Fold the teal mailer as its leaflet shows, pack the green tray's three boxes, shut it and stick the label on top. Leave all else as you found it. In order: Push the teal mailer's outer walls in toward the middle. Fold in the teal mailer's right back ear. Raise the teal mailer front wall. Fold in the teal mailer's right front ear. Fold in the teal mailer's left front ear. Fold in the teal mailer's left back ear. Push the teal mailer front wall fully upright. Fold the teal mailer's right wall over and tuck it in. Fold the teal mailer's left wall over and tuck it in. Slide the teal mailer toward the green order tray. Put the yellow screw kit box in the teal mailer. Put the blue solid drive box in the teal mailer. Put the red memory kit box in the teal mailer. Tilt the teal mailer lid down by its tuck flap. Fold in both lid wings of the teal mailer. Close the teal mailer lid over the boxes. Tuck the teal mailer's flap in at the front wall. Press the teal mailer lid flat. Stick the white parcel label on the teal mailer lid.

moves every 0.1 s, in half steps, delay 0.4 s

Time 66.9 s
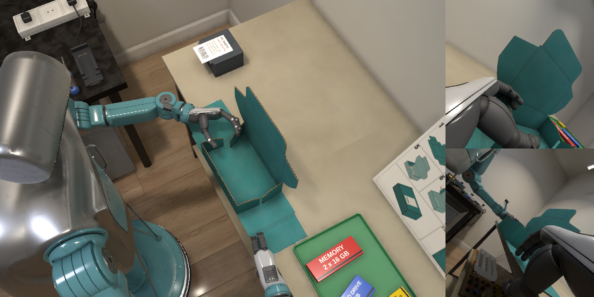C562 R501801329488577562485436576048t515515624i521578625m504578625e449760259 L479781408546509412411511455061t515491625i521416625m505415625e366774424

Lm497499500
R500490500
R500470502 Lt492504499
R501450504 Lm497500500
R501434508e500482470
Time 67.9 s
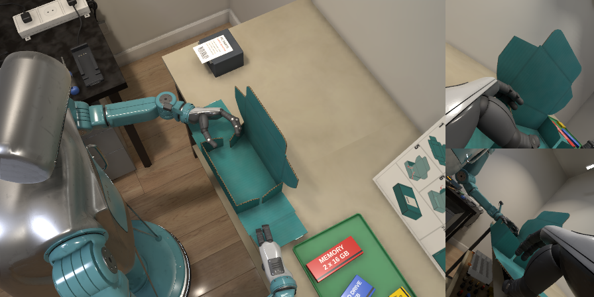C562 R503790331488578562485437576048t515515624i521578625m504578625e452757258 L479781408546509412411511455061t516491624i521416625m504415625e366774424

R475448559492496499500 Lt500492500i500505500m500503500
R474458567492496499500t501504500 Lt500487499i500508499m500505499
R474468571492494499500 Lt499488499
R471480575490494497500t500503499 Lt498494499i500502500m499501500
R471492577490496497500 L502510502498500502500t498500500i500497501
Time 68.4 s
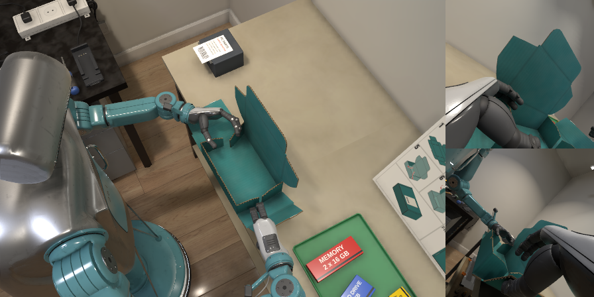C562 R499772341487580558483441579049t515514625i521578625m504578625e454753254 L478781408546509412411511455061t516492625i521416625m504415625e366774424

R471504575492498499500 Lt497504500m499499500
R473518575496498499500 Lt497505500i500496500m498499500
R479522560t499501500 L500508500t497505500
R491514531t499501500 Lt497505500i500497500m498499500
R499506510
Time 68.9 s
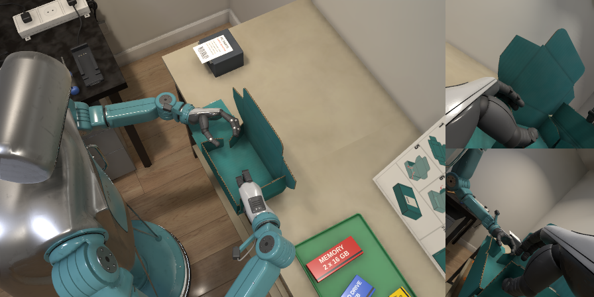C562 R491766360487586550478448583046t516517624i521578625m504578625e462753262 L478782408546509412411511455047t518482624i521421625m506418625e366774424

R500504502500500500500t499503500
Lt497504500
hold
hold
R507502495 Lm498499501
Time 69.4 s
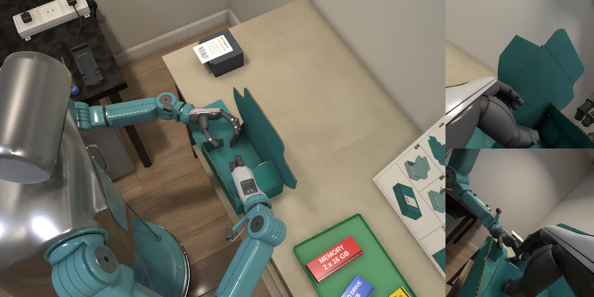C562 R487769369487586549478450584048t515515624i521578625m504578625e463756270 L478782408546508412411511455053t518485624i521417626m506417625e366774424

R529498464506502501500t500503500 Lt497504500i500499500m498498501
R557496429510504501500 L498508500t497507500i500496500m498496500
R569496413512504504500 L498506500t497510500i500493500m498494500
R571494411512504504500e499480465 Lt497509500i500493500m498494500
R571492411512504504500 Lt496508500m498494500
